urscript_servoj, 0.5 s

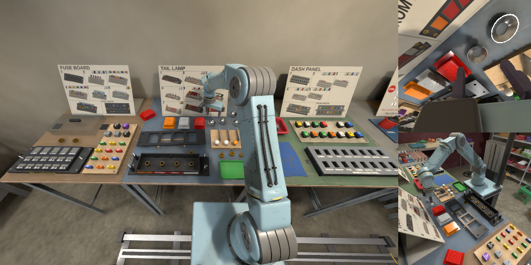R joints -8 43 9 80 -25 68 24, 638 142 77, -1 0 -100, -41 -91 0, 60. Torso joints 471. Base. Camera 18 186 615, 66 1 -76, 2 -100 0
servoj([-0.1477, 0.7535, 0.1559, 1.3982, -0.4448, 1.1829, 0.4240])
rq_move(43)
set_torso([0.471])
set_base([0.000, 0.000, 0.0000])

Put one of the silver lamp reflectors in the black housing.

servoj([-0.1488, 0.7643, 0.1538, 1.4303, -0.4313, 1.1297, 0.4476])
